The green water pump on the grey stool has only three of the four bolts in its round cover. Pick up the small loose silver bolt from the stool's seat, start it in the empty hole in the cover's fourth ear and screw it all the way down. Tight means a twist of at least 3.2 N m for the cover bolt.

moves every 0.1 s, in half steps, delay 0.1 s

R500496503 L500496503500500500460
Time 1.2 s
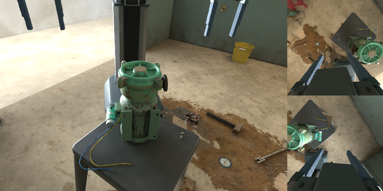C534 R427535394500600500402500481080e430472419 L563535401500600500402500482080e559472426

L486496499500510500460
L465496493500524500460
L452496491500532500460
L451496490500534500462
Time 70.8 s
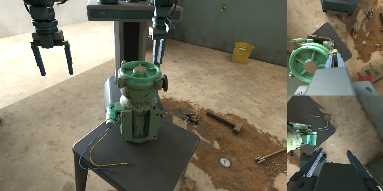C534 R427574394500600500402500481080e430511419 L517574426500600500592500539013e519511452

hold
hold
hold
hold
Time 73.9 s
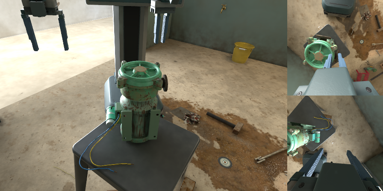C534 R427552394500600500402500481080e430489419 L517552426500600500592500539025e519489452

hold
hold
hold
hold
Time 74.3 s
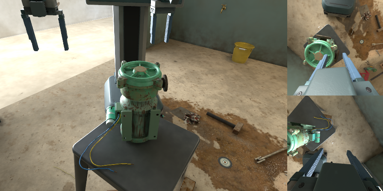C534 R427552394500600500402500481080e430489419 L517552426500600500592500539050e519489452

hold
hold
hold
hold
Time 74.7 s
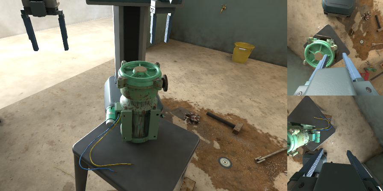C534 R427552394500600500402500481080e430489419 L517552426500600500592500539050e519489452

hold
hold
hold
hold
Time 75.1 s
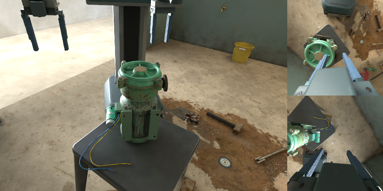C534 R427552394500600500402500481080e430489419 L517552426500600500592500539050e519489452

done
